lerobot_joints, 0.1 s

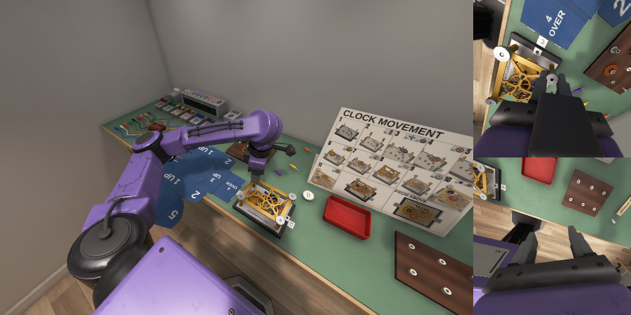R joints 152 57 68 108 75 142 -31, 370 -247 315, 0 0 -100, 46 -89 0, 62. L joints 78 48 113 116 -41 -135 -137, 440 163 90, 1 1 -100, 96 29 1, 23. Torso joints 671. Base. Head 32 46. Camera 118 42 537, 58 37 -72, 53 -85 0
{"right_j1.pos": 152.2, "right_j2.pos": 57.4, "right_j3.pos": 68.5, "right_j4.pos": 108.3, "right_j5.pos": 75.2, "right_j6.pos": 142.3, "right_j7.pos": -31.1, "right_grip.pos": 66, "left_j1.pos": 78.4, "left_j2.pos": 48.2, "left_j3.pos": 113.1, "left_j4.pos": 116.0, "left_j5.pos": -40.6, "left_j6.pos": -135.5, "left_j7.pos": -136.6, "left_grip.pos": 25, "t1.pos": 670.9, "forward.pos": 0.0, "left.pos": 0.0, "turn_left.pos": 0.0, "pan.pos": 32.1, "tilt.pos": 46.4}

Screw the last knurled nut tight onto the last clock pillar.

{"right_j1.pos": 152.1, "right_j2.pos": 57.6, "right_j3.pos": 68.6, "right_j4.pos": 108.6, "right_j5.pos": 75.3, "right_j6.pos": 142.1, "right_j7.pos": -30.8, "right_grip.pos": 66, "left_j1.pos": 72.0, "left_j2.pos": 46.3, "left_j3.pos": 120.0, "left_j4.pos": 116.3, "left_j5.pos": -38.7, "left_j6.pos": -142.7, "left_j7.pos": -161.0, "left_grip.pos": 0, "t1.pos": 672.1, "forward.pos": 0.0, "left.pos": 0.0, "turn_left.pos": 0.0, "pan.pos": 32.1, "tilt.pos": 46.4}
